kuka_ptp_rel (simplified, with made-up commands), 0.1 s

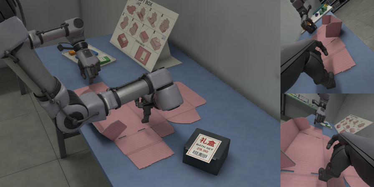R joints 19 -3 77 50 -88 -67, 492 -80 68, -11 31 -94, 30 92 27, 39, tips 15 8 120, 24 80 114, 5 44 74, -11 40 66, -27 38 60. L joints 11 19 83 63 -92 -85, 437 271 41, 1 -13 -99, -8 99 -13, 34, tips 16 -13 113, 24 -80 114, 5 -44 74, -11 -40 66, -27 -38 60. Torso joints 542. Base. Camera -36 -938 802, 44 72 -54, 85 -52 0

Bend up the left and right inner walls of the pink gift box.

R: PTP_REL {A1 -0.82, A2 1.21, A3 1.34, A4 1.79, A5 -0.84, A6 -2.81}
R: GRIP(36.1)
R: SET_thumb({thumb_x 0.1, thumb_y 2.6, thumb_z -3.5})
L: PTP_REL {A1 0.07, A2 0.05, A3 -0.07, A4 0.02, A5 -0.01, A6 -0.02}
L: GRIP(34.1)
